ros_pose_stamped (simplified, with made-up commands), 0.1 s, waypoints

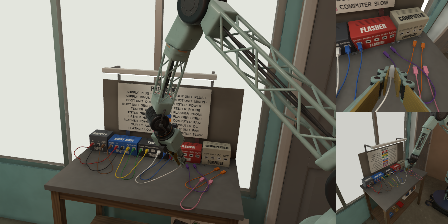R 508 -601 88, -27 -50 -82, -88 48 0, 16. Camera 386 554 694, 16 -94 -28, -98 -18 4
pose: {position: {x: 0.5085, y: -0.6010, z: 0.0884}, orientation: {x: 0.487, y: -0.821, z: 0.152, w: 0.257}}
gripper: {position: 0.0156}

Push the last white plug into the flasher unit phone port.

pose: {position: {x: 0.5300, y: -0.6744, z: 0.0926}, orientation: {x: 0.613, y: -0.731, z: 0.192, w: 0.228}}
gripper: {position: 0.0000}
